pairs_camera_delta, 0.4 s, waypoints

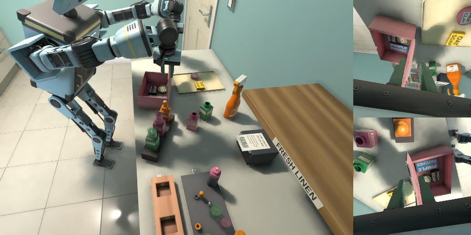R -41 -198 861, -3 56 83, -99 -10 2, 27. L -21 -429 1120, -7 98 18, 100 7 1, 28. Base. Camera 735, 4 -70 -72

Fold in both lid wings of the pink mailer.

R: position x=+0 y=+23 z=+34 rotation rx=+0.0 ry=+0.1 rz=+0.1 | L: position x=-2 y=+37 z=+5 rotation rx=+0.0 ry=-0.1 rz=-0.1 | base forward=+0 left=+0 turn_left=+0.0
